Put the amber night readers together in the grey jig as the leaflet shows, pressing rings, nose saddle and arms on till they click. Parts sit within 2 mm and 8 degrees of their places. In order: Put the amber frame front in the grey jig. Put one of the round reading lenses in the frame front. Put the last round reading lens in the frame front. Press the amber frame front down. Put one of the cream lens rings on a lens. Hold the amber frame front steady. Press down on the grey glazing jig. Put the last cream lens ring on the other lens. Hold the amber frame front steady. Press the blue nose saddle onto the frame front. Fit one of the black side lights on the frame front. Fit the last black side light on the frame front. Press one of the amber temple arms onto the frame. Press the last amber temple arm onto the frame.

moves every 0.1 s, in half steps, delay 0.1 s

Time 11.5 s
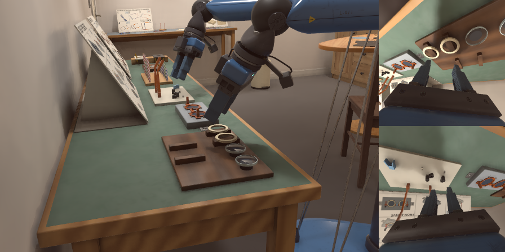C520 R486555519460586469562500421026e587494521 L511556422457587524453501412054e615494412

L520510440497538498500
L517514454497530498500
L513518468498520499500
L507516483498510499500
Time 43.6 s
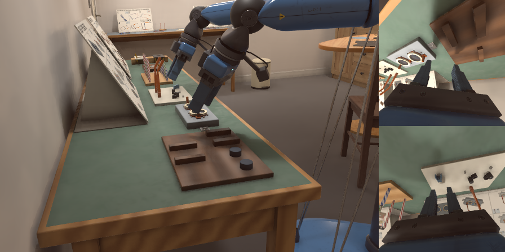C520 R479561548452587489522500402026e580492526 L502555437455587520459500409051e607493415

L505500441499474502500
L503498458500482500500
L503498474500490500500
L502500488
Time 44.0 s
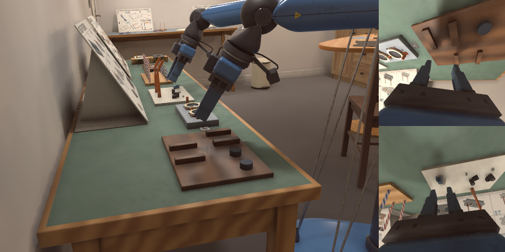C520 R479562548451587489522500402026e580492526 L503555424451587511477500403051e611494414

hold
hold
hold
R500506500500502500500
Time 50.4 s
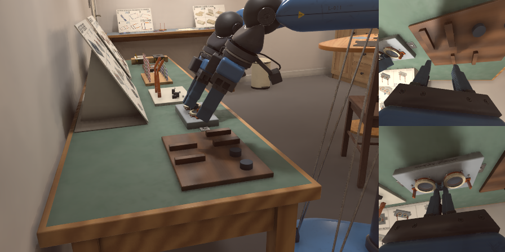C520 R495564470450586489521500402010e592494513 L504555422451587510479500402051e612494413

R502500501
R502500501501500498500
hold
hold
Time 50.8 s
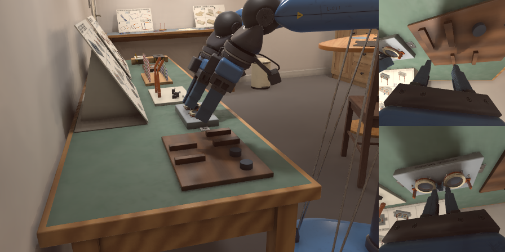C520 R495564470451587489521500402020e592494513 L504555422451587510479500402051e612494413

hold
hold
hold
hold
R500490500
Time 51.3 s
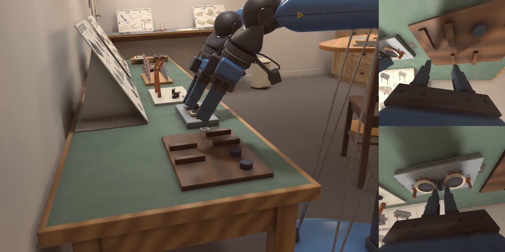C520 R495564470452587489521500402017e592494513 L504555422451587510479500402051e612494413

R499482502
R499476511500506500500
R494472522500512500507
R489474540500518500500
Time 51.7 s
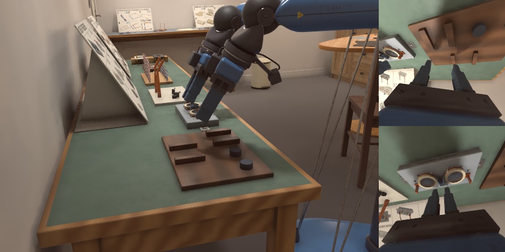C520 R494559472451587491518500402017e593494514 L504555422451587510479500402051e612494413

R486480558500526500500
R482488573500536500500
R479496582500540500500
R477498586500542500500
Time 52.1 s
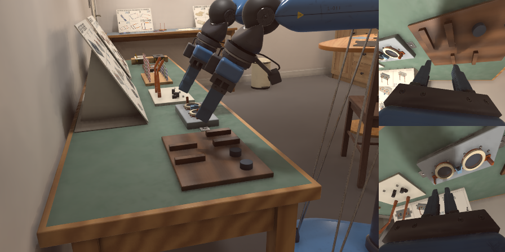C520 R491556486450587501496499400017e593494515 L504555422451587510479500402051e612494413

R478500588502544501500
R478500588502544501500
R481500588500542500500
R481498588500542500500
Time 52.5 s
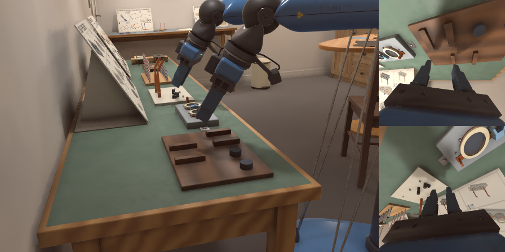C520 R486556505453587517464499407024e590494515 L504555422451587510479500402051e612494413

R482500586503542499500
R482504577503538499500
R485512567502532501500
R489518549500524500500
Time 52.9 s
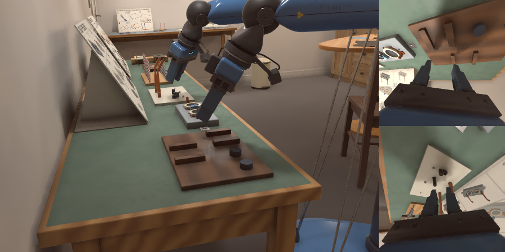C520 R482557523461587531438500421024e584493515 L504555422451587510479500402051e612494413

R494520531500516500500
R498516515500508500500
R500512504
R500506500
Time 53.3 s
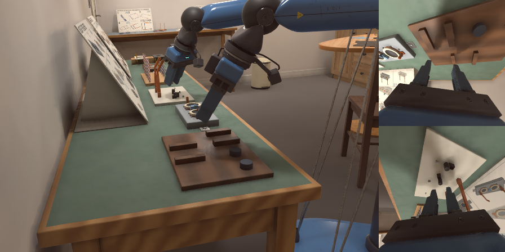C520 R480561529465587534430500428024e579492516 L504555422451587510479500402051e612494413

R500502500502500501500
hold
hold
R501506498
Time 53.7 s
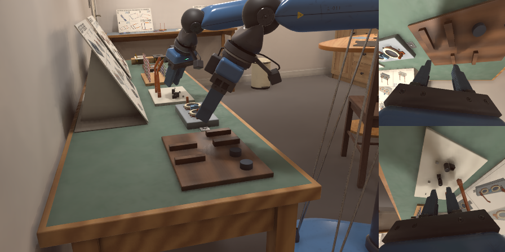C520 R480562529464587535430500428024e579492516 L504555422451587510479500402051e612494413

R501514498
R500520500500502500500
R500524500500502500477
R501518498
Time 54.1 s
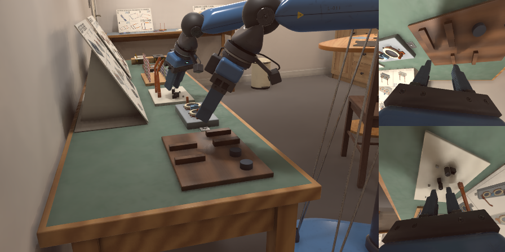C520 R480565529464587535430500429024e578492516 L504555422451587510479500402051e612494413

R503508499
R500502500
hold
hold
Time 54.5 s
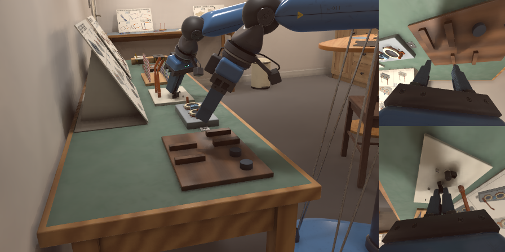C520 R480567529464586535430500429009e577491516 L504555422451587510479500402051e612494413

hold
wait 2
R500492500
R500482500
R502466497500498500500
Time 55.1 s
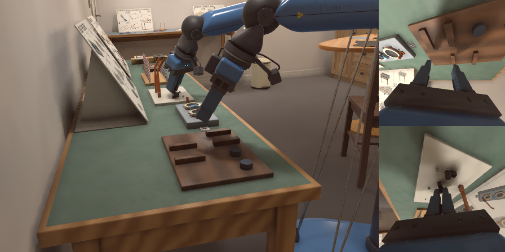C520 R480566529464587535430500429009e577492516 L504555422451587510479500402051e612494413

R504456489500496500500
R506454469500488500500
R509460448500480500500
R514476423500472500500
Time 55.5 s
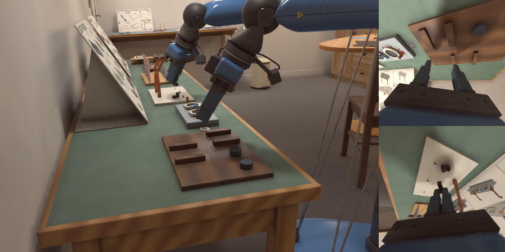C520 R481557524462587533435500424009e581493515 L504555422451587510479500402051e612494413

R516490406500464500500
R520496394500458500500
R520498390498458499500
R521500388498458499500
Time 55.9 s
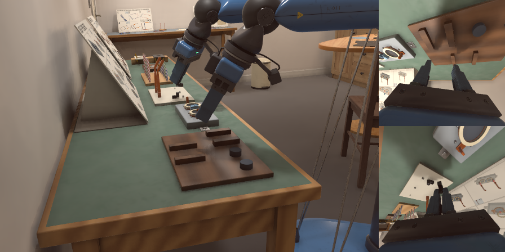C520 R486554503455586522458501409009e587494514 L504555422451587510479500402051e612494413

R521500388497456501500
R521500388498456499500
R521500388500458500500
R522500391500458500500
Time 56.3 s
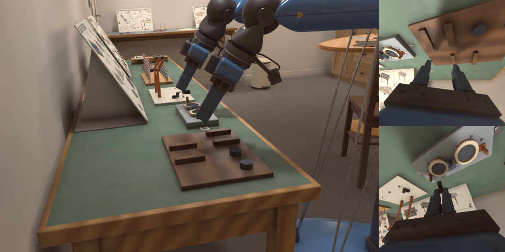C520 R490554478450587506489500401009e590494512 L504555422451587510479500402051e612494413

R523502398498460499500
R517504416498468499500
R512508438498476499500
R507510463498484499500
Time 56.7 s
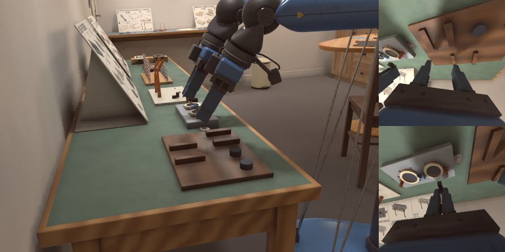C520 R495555458451587492516501401009e588493509 L504555422451587510479500402051e612494413

R504508481
R501504494499498502500
R500500500
R501500503500500500500
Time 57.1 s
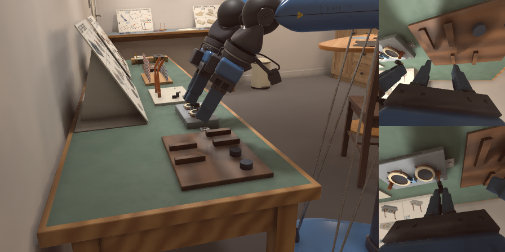C520 R496556454451586489521500402009e588493508 L504555422451587510479500402051e612494413

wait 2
R500500500
R502502501
R504506500
R504508500
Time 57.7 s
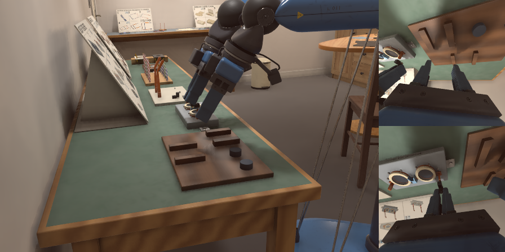C520 R496557454451587489521500402009e588493508 L504555422451587510479500402051e612494413

R502510501
R500510500
R500508500
R500504500
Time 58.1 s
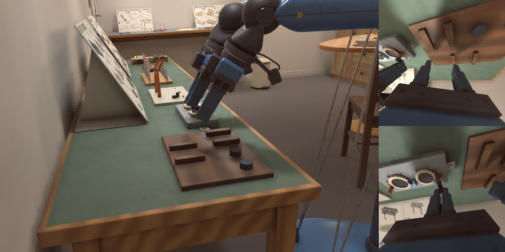C520 R496559454451587489521500402009e588493508 L504555422451587510479500402051e612494413

R500502500
hold
hold
R500504500
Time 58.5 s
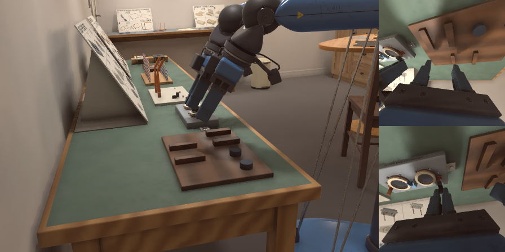C520 R496560454451587489521500402009e588493508 L504555422451587510479500402051e612494413

R500508500
R500512500
R500516500
R502512501
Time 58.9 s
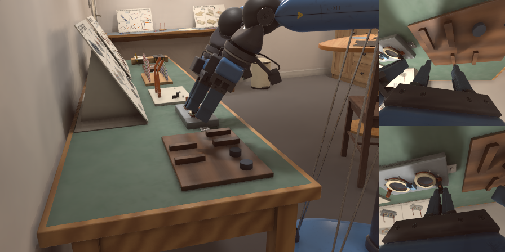C520 R496562454451587489521500402009e587493508 L504555422451587510479500402051e612494413

R502506501500500500510
R500502500500500500507
hold
R500500500
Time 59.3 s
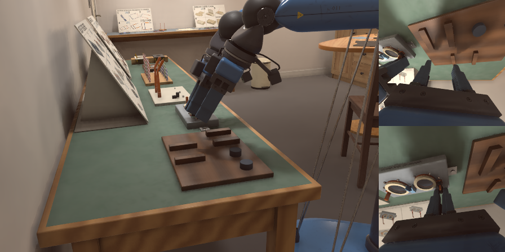C520 R496563454451587489521500402010e587493507 L504555422451587510479500402051e612494413

hold
hold
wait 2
R502492501
R501482503500502500500
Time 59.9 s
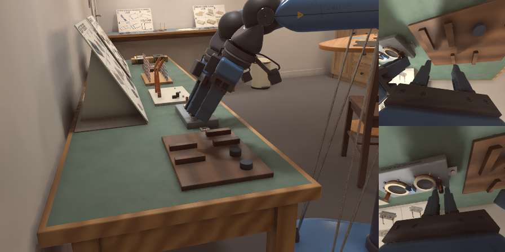C520 R496563454451587489521500402016e587493507 L504555422451587510479500402051e612494413

R498474508499508497500
R498472515500518496504
R497474526499534493500
R494482536499548490508
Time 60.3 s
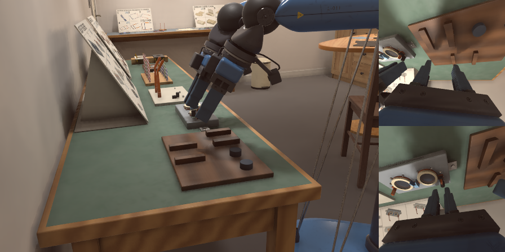C520 R496558456452587492514499401016e587493508 L504555422451587510479500402051e612494413

R492492546500558488500
R493498549499564486500
R495502550496566486500
R495502550495566488500
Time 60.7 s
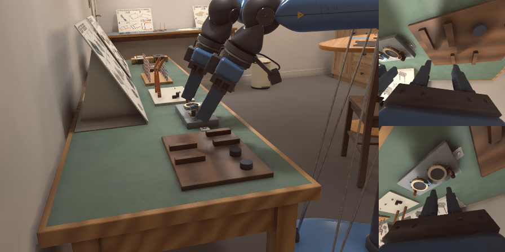C520 R495556466461591510472499404024e583492505 L504555422451587510479500402051e612494413

R495502550493566487500
R496500548491566488500
R495500545490566490500
R495500545489566491500
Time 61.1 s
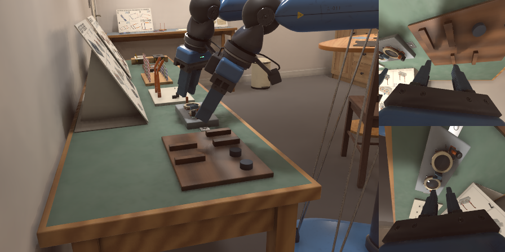C520 R493557476478595521429499430024e575490503 L504555422451587510479500402051e612494413

R494500543488566493500
R494500543488566493500
R494500543489566496500
R494500543487566499500
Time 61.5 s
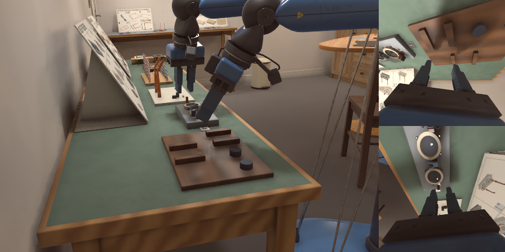C520 R492557486494598519404499473024e569488505 L504555422451587510479500402051e612494413

R493500542486566501500
R491500541486566501500
R491500541486566504500
R489500540488566505500
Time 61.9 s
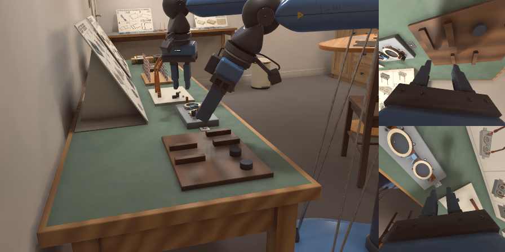C520 R490557495502600509403499524024e566487509 L504555422451587510479500402051e612494413

R488500542489566508500
R487498543490566510500
R489500544490566510500
R488502542491564511500
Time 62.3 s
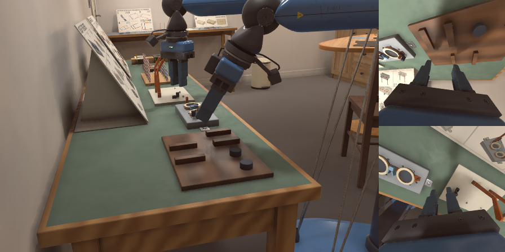C520 R488557505498600499427499569024e568488514 L504555422451587510479500402051e612494413

R487504539494560510500
R489508535495554509500
R492516527496540507500
R495522518497526505500
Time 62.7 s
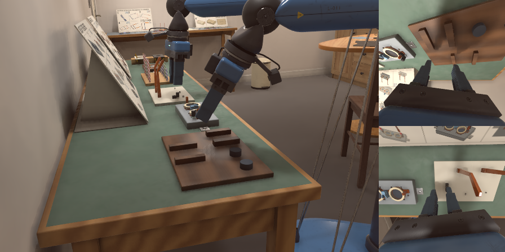C520 R485558513490599496466500594024e570489517 L504555422451587510479500402051e612494413

R497520510500514504500
R498514503
R500508500
hold
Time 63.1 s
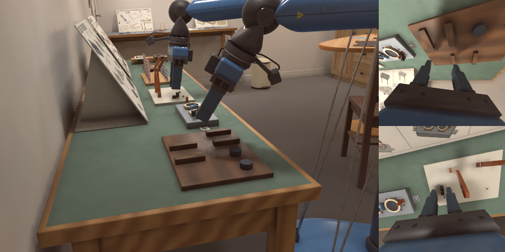C520 R484563516486599497478500598024e571490518 L504555422451587510479500402051e612494413

hold
R503506499
R503514499500498500500
R502520501
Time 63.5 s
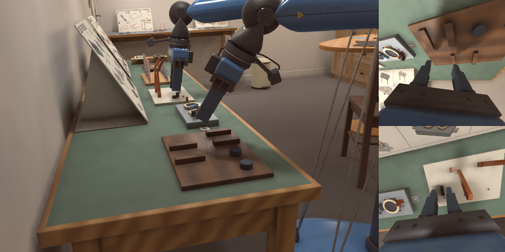C520 R484564516486599497478500597024e571490518 L504555422451587510479500402051e612494413

R502522501500498500476
R500518500500498500500
R500510500
hold
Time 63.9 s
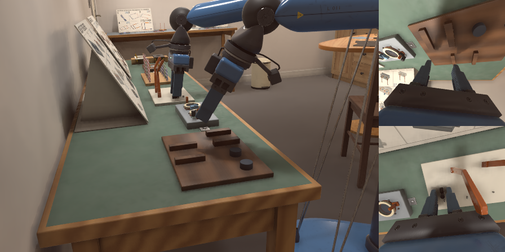C520 R484568516486599497476500597024e570489518 L504555422451587510479500402051e612494413

hold
hold
hold
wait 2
R500490500
